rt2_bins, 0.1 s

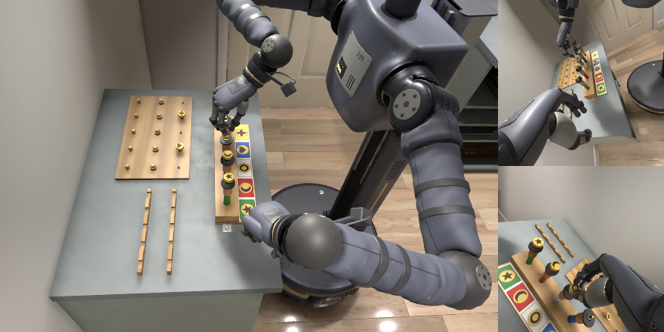R 433 45 164, 8 2 -100, 97 24 8, 6, tips 15 36 125, 23 57 126, 6 57 126, -10 40 66, -21 39 59. L 414 390 204, 0 0 -100, -21 98 0, 31, tips 15 -24 124, 24 -70 125, 6 -70 125, -10 -40 66, -21 -39 60. Base. Camera 571 695 829, -19 -61 -77, -98 21 8

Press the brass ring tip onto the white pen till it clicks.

0 128 128 127 128 128 128 241 128 128 128 128 128 128 128 128 128 128 128 128 128 128 128 128 128 128 128 128 128 175 128 128 128 128 128 128 128 128 128 128 128 128 128 128 128 128 128 128
